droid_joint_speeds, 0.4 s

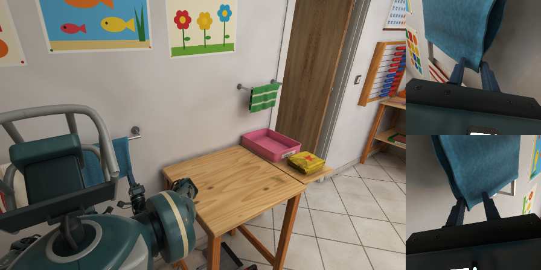R joints 65 34 -113 71 -68 -91 57, 619 -239 86, 76 0 65, -65 0 76, 35. L joints 61 -9 -117 39 -54 -91 47, 622 -28 74, 77 0 64, 64 0 -77, 31. Torso joints 347. Base. Camera -381 -44 762, 76 -48 -43, -53 -85 1

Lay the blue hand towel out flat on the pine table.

[0.05, -0.03, -0.06, -0.03, 0.05, 0.00, 0.03, 0.79, 0.02, -0.01, 0.01, -0.03, 0.01, 0.04, 0.01, 0.81, 0.001, 0.000, 0.000, 0.000]
